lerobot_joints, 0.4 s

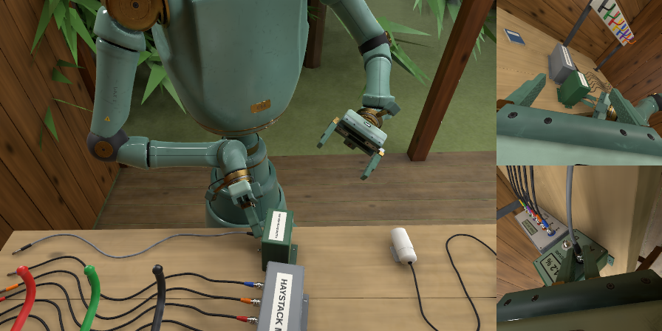R joints 11 32 -69 109 -18 -86 44, 379 -146 48, 86 -9 -50, -44 37 -82, 14. L joints 9 44 -41 113 124 -22 125, 394 74 194, 45 -89 -12, -79 -45 41, 110. Torso joints 419. Base. Camera 792 -361 694, -66 32 -68, 48 88 -5
{"right_j1.pos": 11.3, "right_j2.pos": 32.3, "right_j3.pos": -69.3, "right_j4.pos": 108.6, "right_j5.pos": -17.8, "right_j6.pos": -85.9, "right_j7.pos": 43.9, "right_grip.pos": 13, "left_j1.pos": 8.8, "left_j2.pos": 44.2, "left_j3.pos": -40.6, "left_j4.pos": 112.6, "left_j5.pos": 124.0, "left_j6.pos": -21.8, "left_j7.pos": 125.5, "left_grip.pos": 100, "t1.pos": 419.1, "forward.pos": 0.0, "left.pos": 0.0, "turn_left.pos": 0.0}

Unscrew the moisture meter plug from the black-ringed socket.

{"right_j1.pos": 10.6, "right_j2.pos": 28.8, "right_j3.pos": -73.0, "right_j4.pos": 100.1, "right_j5.pos": -32.4, "right_j6.pos": -90.2, "right_j7.pos": 48.5, "right_grip.pos": 0, "left_j1.pos": 8.9, "left_j2.pos": 44.3, "left_j3.pos": -40.7, "left_j4.pos": 112.6, "left_j5.pos": 123.9, "left_j6.pos": -21.7, "left_j7.pos": 125.5, "left_grip.pos": 100, "t1.pos": 419.1, "forward.pos": -0.1, "left.pos": 0.1, "turn_left.pos": 0.0}
